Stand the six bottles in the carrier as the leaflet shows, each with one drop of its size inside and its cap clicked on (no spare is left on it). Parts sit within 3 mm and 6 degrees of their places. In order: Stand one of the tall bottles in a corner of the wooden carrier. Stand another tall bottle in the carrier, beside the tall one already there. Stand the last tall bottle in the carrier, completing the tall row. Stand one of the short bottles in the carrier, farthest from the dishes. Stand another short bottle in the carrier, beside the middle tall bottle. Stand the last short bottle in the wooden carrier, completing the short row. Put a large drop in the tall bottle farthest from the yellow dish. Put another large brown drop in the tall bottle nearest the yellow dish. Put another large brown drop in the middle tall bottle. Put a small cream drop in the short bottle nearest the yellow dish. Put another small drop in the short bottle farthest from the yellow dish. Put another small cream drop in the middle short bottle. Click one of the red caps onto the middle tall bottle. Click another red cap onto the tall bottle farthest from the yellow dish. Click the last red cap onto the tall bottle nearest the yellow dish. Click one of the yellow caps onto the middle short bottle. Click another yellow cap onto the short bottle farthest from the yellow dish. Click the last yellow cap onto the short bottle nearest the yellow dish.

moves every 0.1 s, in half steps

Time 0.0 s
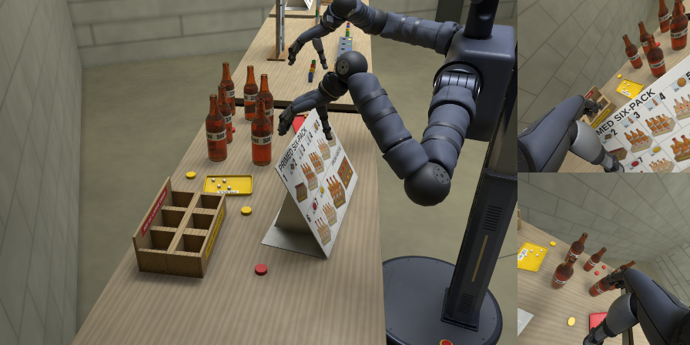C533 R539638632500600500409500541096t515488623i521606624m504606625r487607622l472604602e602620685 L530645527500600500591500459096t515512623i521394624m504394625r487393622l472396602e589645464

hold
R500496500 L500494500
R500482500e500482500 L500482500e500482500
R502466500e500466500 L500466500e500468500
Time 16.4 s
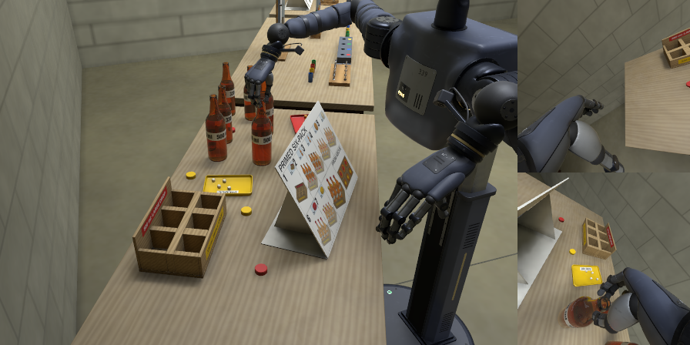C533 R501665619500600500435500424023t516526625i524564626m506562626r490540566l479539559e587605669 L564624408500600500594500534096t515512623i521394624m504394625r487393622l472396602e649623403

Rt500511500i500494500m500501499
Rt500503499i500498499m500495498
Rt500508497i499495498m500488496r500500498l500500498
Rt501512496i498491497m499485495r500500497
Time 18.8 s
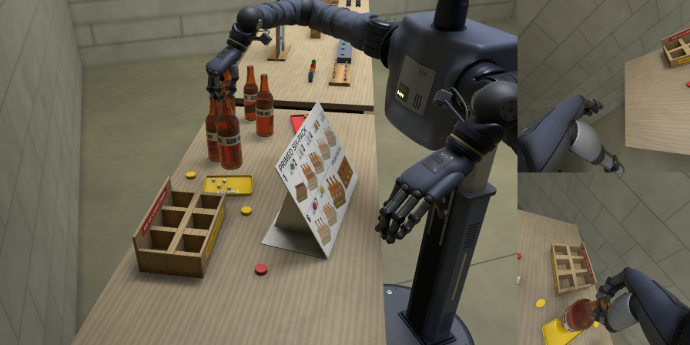C533 R473637567500600500418500443016t516529624i524558625m505561627r490542556l478542551e537600651 L563624408500600500594500534096t515512623i521394624m504394625r487393622l472396602e649623403

R453480409502512500500t500522493i498492497m501484492r499501500
R453484409500512500500
R453488411500512502500
R453490411500514502500
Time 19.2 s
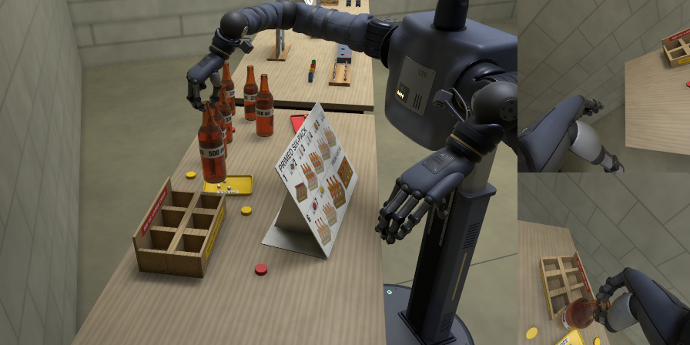C533 R462635546501600500413501452017t516528624i523558625m508561627r490543556l478542551e520598633 L563624408500600500594500534096t515512623i521394624m504394625r487393622l472396602e649623403

R453490411500514502500
R451488410500512502500
R451488410500512502500e461484398
R451490409500512502500e470484396
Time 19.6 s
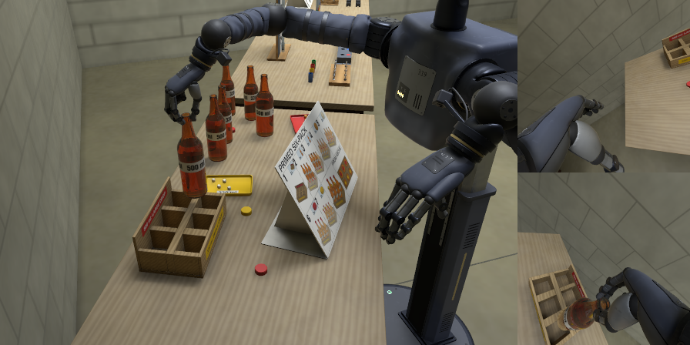C533 R450634526501600500408501460017t515528625i523558625m508561627r490543556l478542551e510595611 L563624408500600500594500534096t515512623i521394624m504394625r487393622l472396602e649623403

R451490410500512502500t501523492i499494498e475490389
R452496413500512502500e484498389
R454504413500512502500e491500382
R455510420500512502500e503502386
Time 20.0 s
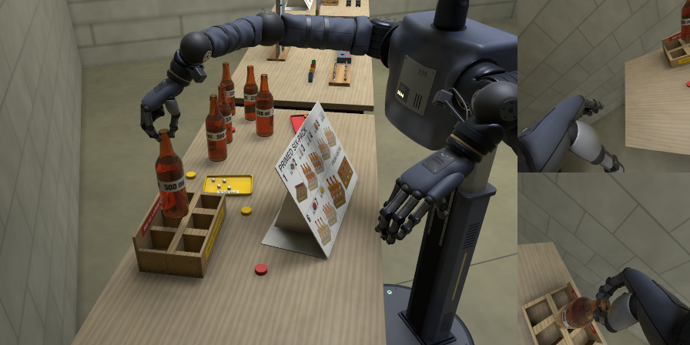C533 R439636506501600500405501469017t515528624i524558625m508561627r490543556l478542551e506595585 L563624408500600500594500534096t515512623i521394624m504394625r487393622l472396602e649623403

R459512429500512502500
R467512442500510502500
R474512456500506502500
R481508472500504502500
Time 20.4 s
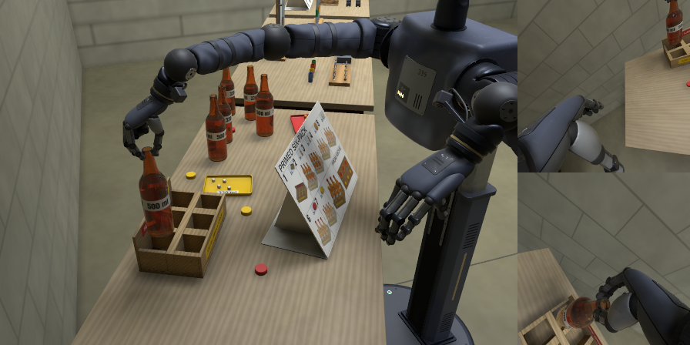C533 R432640493501600500403501475017t515528624i524558625m508561627r490543556l478542551e509597562 L563624408500600500594500534096t515512623i521394624m504394625r487393622l472396602e649623403

R489502484
R495498495502502502500
hold
Rt502523492m497483491
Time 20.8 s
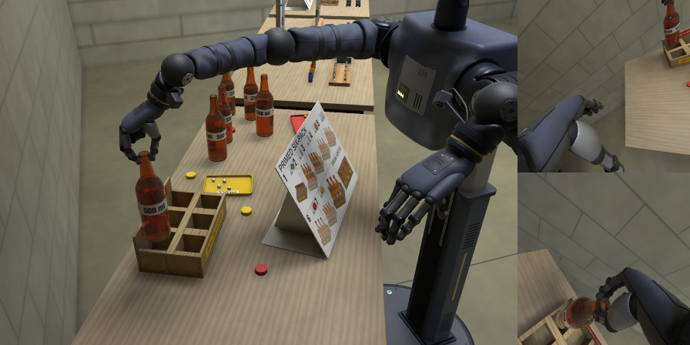C533 R431641492500600500403500477016t515528624i524558625m508561627r490543556l478542551e512598555 L563624408500600500594500534096t515512623i521394624m504394625r487393622l472396602e649623403

hold
hold
hold
hold
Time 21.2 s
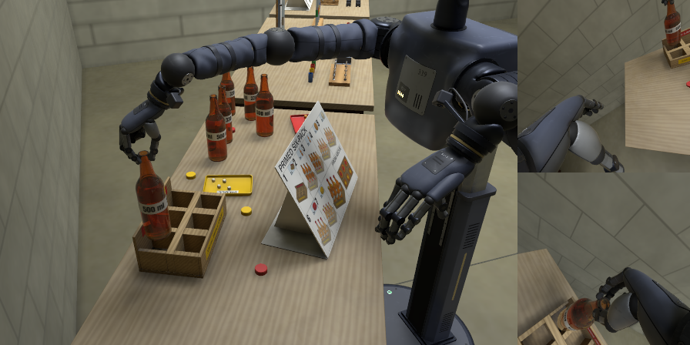C533 R431641492500600500403500477016t517528624i524558625m505560626r490543556l478542551e512598556 L563624408500600500594500534096t515512623i521394624m504394625r487393622l472396602e649623403

R506490501
hold
hold
hold
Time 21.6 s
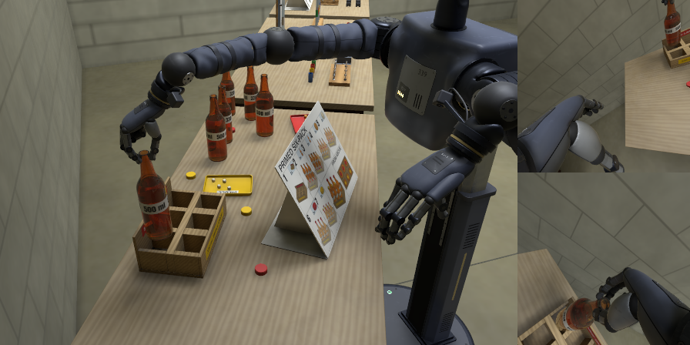C533 R431641492500600500403500477016t517529624i524558625m505560626r490543556l478542551e511598556 L563624408500600500594500534096t515512623i521394624m504394625r487393622l472396602e649623403

hold
hold
Rt499523492m500484492
hold
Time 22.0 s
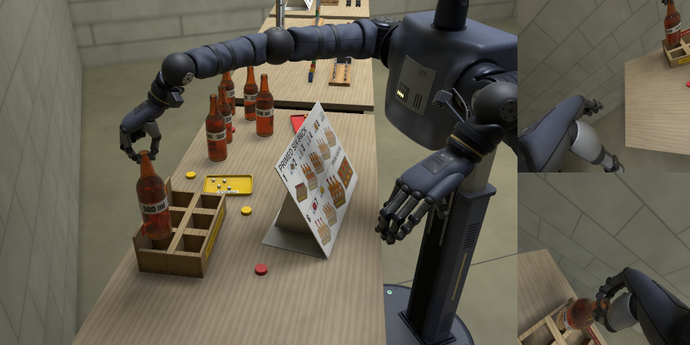C533 R431641492500600500403500477016t516529624i524558625m505560626r490543556l478542551e511598556 L563624408500600500594500534096t515512623i521394624m504394625r487393622l472396602e649623403

hold
R500496500
R498498500
R498502500
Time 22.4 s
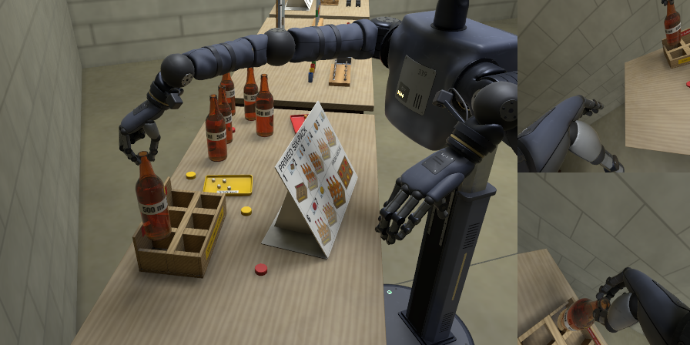C533 R431641492500600500403500477016t516529624i524558625m505560626r490543556l478542551e512598555 L563624408500600500594500534096t515512623i521394624m504394625r487393622l472396602e649623403

R498506500
R498506500
R498504498
R500506500
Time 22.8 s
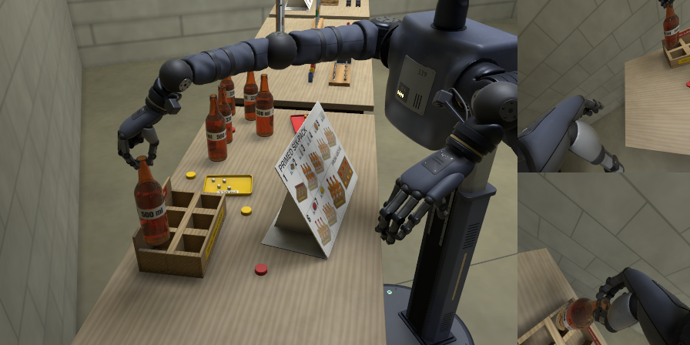C533 R430644491500600500403500476016t516529624i524558625m505560626r490543556l478542551e513599552 L563624408500600500594500534096t515512623i521394624m504394625r487393622l472396602e649623403

R502510500
R502510502
R502510502t498522492i499494498m501484491
R502506502
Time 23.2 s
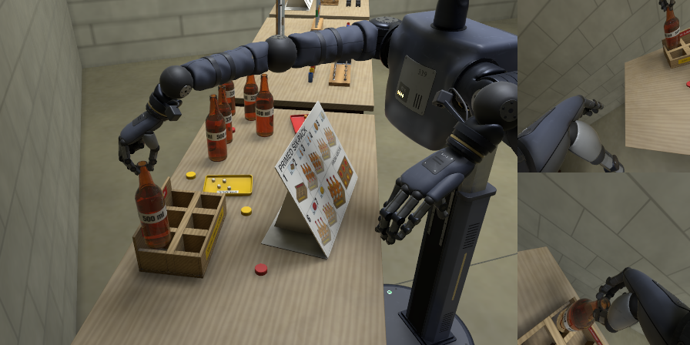C533 R429648491500600500403500477016t516529624i524558625m506560626r490543556l478542551e513601552 L563624408500600500594500534096t515512623i521394624m504394625r487393622l472396602e649623403

R502504502
hold
hold
hold
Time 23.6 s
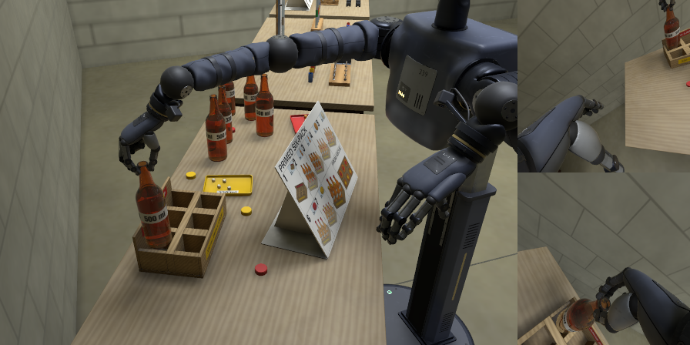C533 R430648491500600500403500477016t515529624i524558625m507561626r490543556l478542551e513602552 L564624408500600500594500534096t515512623i521394624m504394625r487393622l472396602e649624403

R500500502
R502494502
R502486500
R500478500
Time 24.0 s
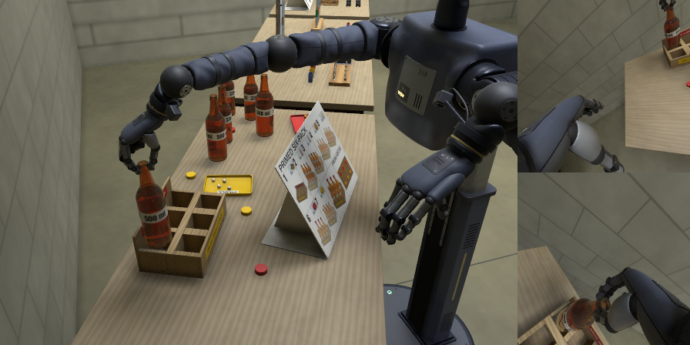C533 R430647491500600501403501477016t515528624i524558625m508561626r490543556l478542551e513601552 L563624408500600500594500534096t515512623i521394624m504394625r487393622l472396602e649624403

R500470500
R502466500t501523492i499495498
R504472501
R504480501
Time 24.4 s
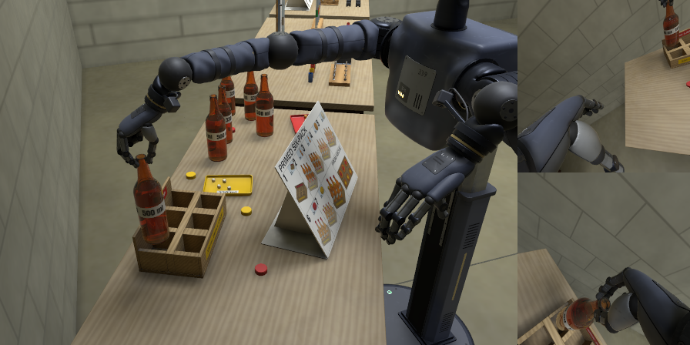C533 R429643491500600500403500477016t514529624i524558625m508561626r490543556l478542551e513599551 L563624408500600500594500534096t515512623i521394624m504394625r487393622l472396602e649623403

hold
hold
Rt502523493m498482491
hold
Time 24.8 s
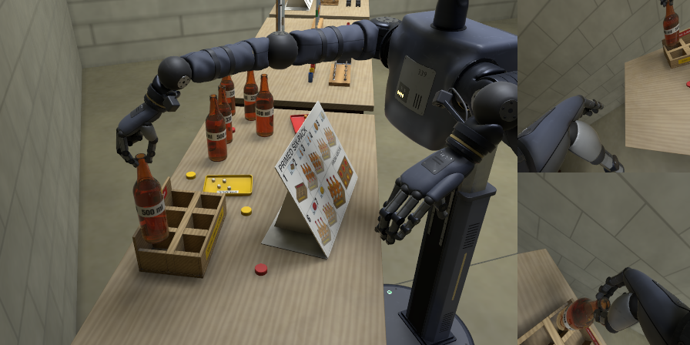C533 R429642491500600500403500477016t515528624i524558625m508561626r490543556l478542551e513599551 L563624408500600500594500534096t515512623i521394624m504394625r487393622l472396602e649623403

hold
hold
hold
Rt503524492i499496499
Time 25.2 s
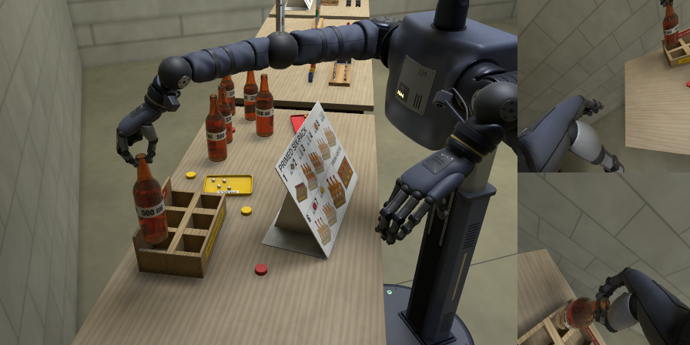C533 R429642491500600500403500477017t515528625i524558625m509561626r490543556l478542551e513599551 L563624408500600500594500534096t515512623i521394624m504394625r487393622l472396602e649623403

hold
hold
hold
hold
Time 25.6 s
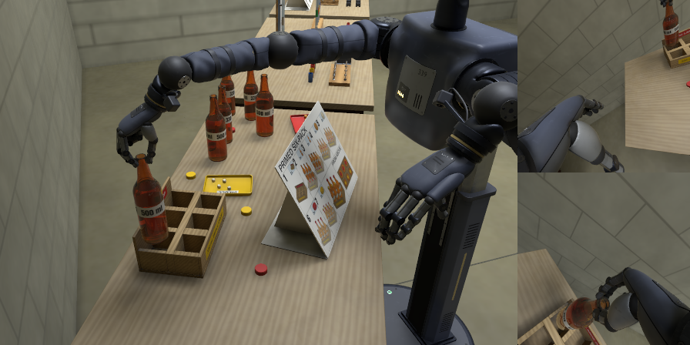C533 R429642491500600500403500477017t517528625i524559625m509561626r490543556l478542551e513599551 L563624408500600500594500534096t515512623i521394624m504394625r487393622l472396602e649623403

R504492503
R505492503
hold
R504494503
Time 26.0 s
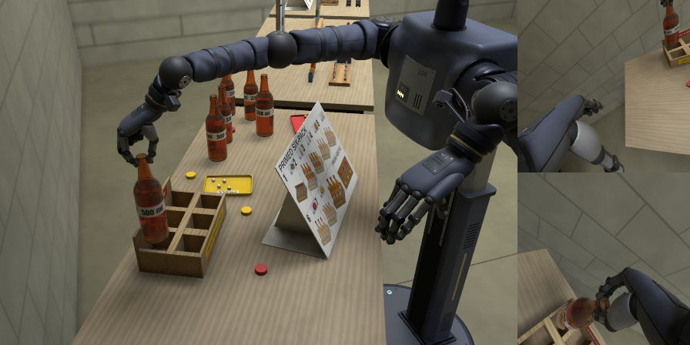C533 R430642492500600500403500477017t517528625i524559625m509561626r490543556l478542551e513599552 L563624408500600500594500534096t515512623i521394624m504394625r487393622l472396602e649623403

hold
R504492503
hold
Rt501523492m496481490
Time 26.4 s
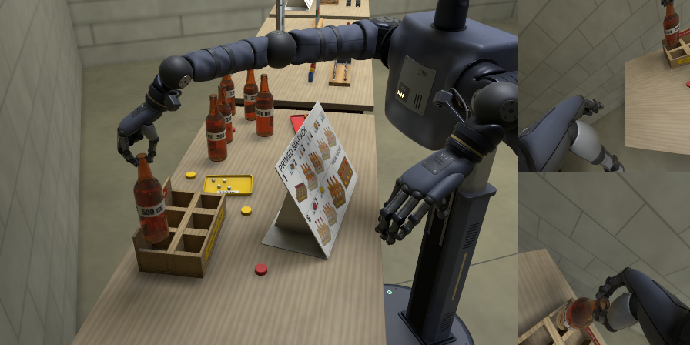C533 R430642492500600500403500477017t517528625i524559625m508561626r490543556l478542551e512599553 L563624408500600500594500534096t515512623i521394624m504394625r487393622l472396602e649623403

hold
hold
Rm502484491
hold
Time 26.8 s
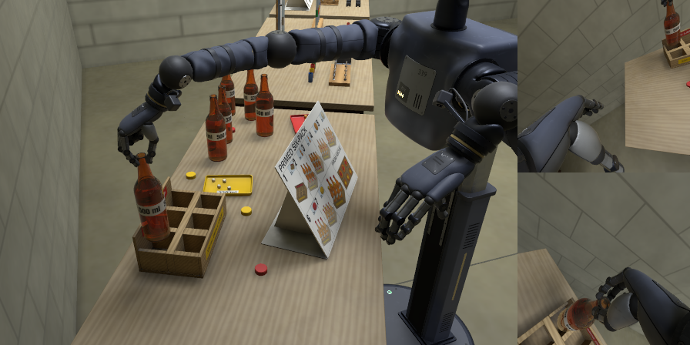C533 R430642492500600500403500477014t520531624i524559625m503560626r490543556l478542551e512599553 L563624408500600500594500534096t515512623i521394624m504394625r487393622l472396602e649623403

Rt497520492i498494498
hold
Rt495520493
hold
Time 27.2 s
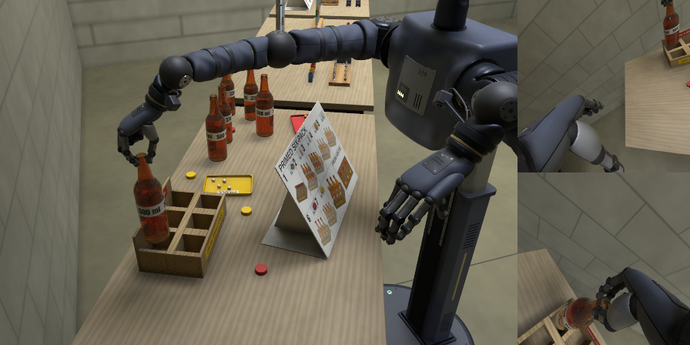C533 R430642492500600500403500477014t519530624i524559625m503560626r490543556l478542551e512599553 L563624408500600500594500534096t515512623i521394624m504394625r487393622l472396602e649623403

hold
R504496503
R504498503
R504500503t496521492i499496498m502483490
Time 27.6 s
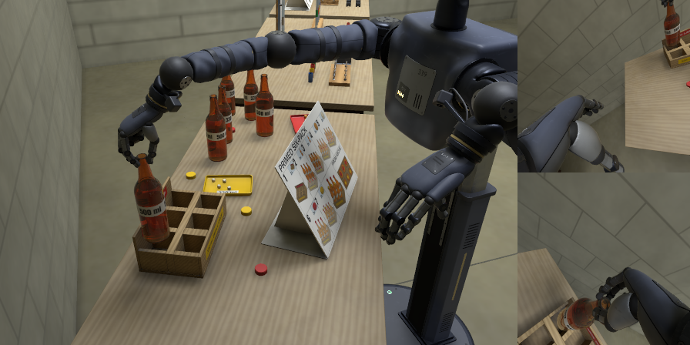C533 R430643492500600500403500477015t518530624i524558625m504560626r490543556l478542551e512599554 L563624408500600500594500534096t515512623i521394624m504394625r487393622l472396602e649623403

R504500503
R504500503
R504500503
R504504503
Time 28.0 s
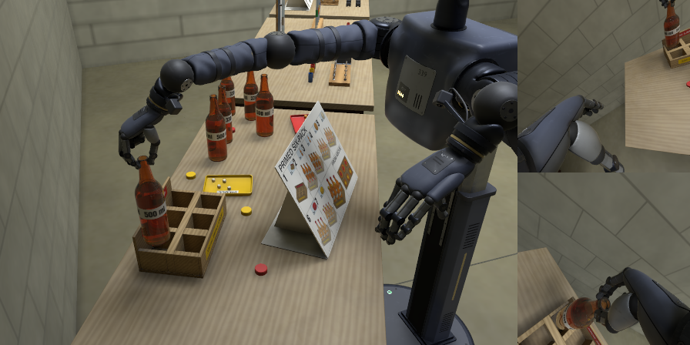C533 R430645492500600500403500477017t513528624i524558624m509561626r490543556l478542551e512600555 L563624408500600500594500534096t515512623i521394624m504394625r487393622l472396602e649623403

R502508502
R502510502
R504510501t502523492i499497499
R504514503
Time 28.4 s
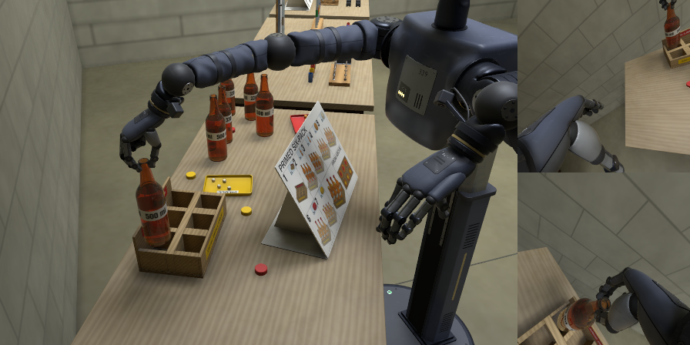C533 R431646492499600500403499476017t514528624i524558624m509561626r490543556l478542551e512601555 L564624408500600500594500534096t515512623i521394624m504394625r487393622l472396602e649623403

R499516504
R497516505500500498500
Rt503523493i500497500
hold
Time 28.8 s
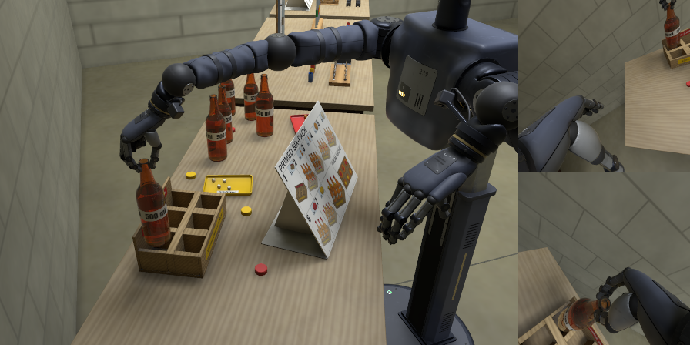C533 R431647492499600500403499476017t515529624i524559625m509561625r490543556l478542551e512602555 L564624408500600500594500534096t515512623i521394624m504394625r487393622l472396602e649624403

hold
R497510504
R497506504
R499498504
